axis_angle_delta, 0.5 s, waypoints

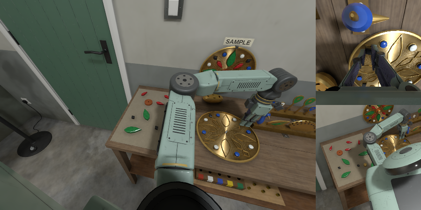R 756 -219 820, 0 0 -100, -99 -15 0, 15. Base. Camera 231 33 1305, 65 29 -70, 41 -91 0

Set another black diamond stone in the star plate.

position: 0.0 0.0 -0.9; rotation: -0.11 -0.12 0.99 0.8; gripper: 0.9
base: 0.0 0.0 0.0
